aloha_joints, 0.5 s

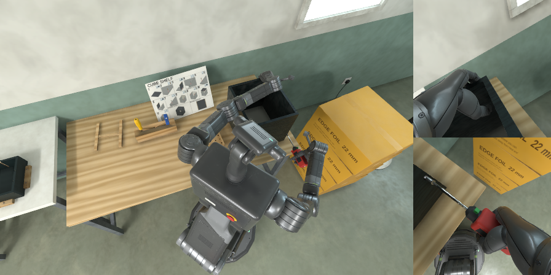R joints 32 18 -22 77 35 -96 54, 475 -171 810, -46 48 -75, 67 -37 -65, 0, tips 18 38 119, 20 51 121, 5 31 98, -10 35 107, -24 47 99. L joints 73 5 -51 39 1 -72 82, 755 194 1024, 35 5 -93, -63 -73 -27, 48, tips 15 -16 124, 21 -78 125, 4 -78 125, -12 -78 122, -27 -80 109. Torso joints 357. Base. Camera -278 -88 2033, 41 31 -86, 58 -81 -2
[1.267, 0.082, -0.890, 0.682, 0.017, -1.249, 1.439, 0.50, 0.015, -0.016, 0.124, 0.021, -0.078, 0.125, 0.004, -0.078, 0.125, -0.012, -0.078, 0.122, -0.027, -0.080, 0.109, 0.561, 0.310, -0.386, 1.344, 0.610, -1.683, 0.945, 0.00, 0.018, 0.038, 0.119, 0.020, 0.051, 0.121, 0.005, 0.031, 0.098, -0.010, 0.035, 0.107, -0.024, 0.047, 0.099, 0.357, 0.000, 0.000, 0.000]

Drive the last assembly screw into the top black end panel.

[1.258, 0.074, -0.897, 0.704, 0.018, -1.259, 1.446, 0.34, 0.015, -0.016, 0.125, 0.021, -0.050, 0.117, 0.004, -0.076, 0.125, -0.012, -0.078, 0.122, -0.027, -0.079, 0.109, 0.592, 0.292, -0.402, 1.307, 0.619, -1.696, 0.932, 0.00, 0.020, 0.069, 0.105, 0.019, 0.034, 0.113, 0.006, 0.023, 0.083, -0.010, 0.033, 0.105, -0.019, 0.038, 0.094, 0.357, 0.000, 0.000, 0.000]
